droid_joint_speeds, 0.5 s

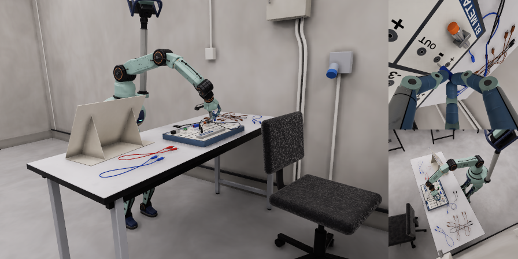R joints -4 62 57 42 70 -123, 591 198 847, -19 63 -76, -20 73 65, 5, tips 0 -17 147, 7 1 142, -7 1 142. Torso joints 277. Base. Camera 1603 -1239 1174, -62 75 -23, 78 63 -3

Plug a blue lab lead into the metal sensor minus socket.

[0.07, 0.12, -0.10, 0.19, 0.16, -0.11, 1.00, 0.000, 0.000, 0.000, 0.000, 0.000, 0.000, 0.000, 0.000, 0.000, 0.000, 0.000, 0.000, 0.000]
